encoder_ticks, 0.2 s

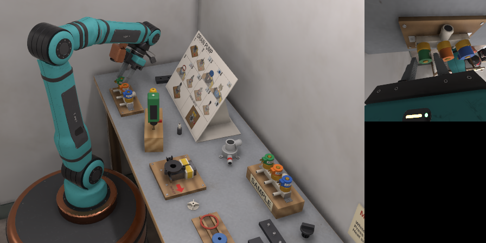R joints -9 -10 122 13 103 -160, 391 102 87, -61 13 -78, -21 -98 0, 42. Camera -685 -1194 1112, 60 53 -60, 67 -74 2
1947,1939,3439,2200,3222,228,42

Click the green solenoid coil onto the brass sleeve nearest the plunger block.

1946,1938,3438,2198,3219,229,44
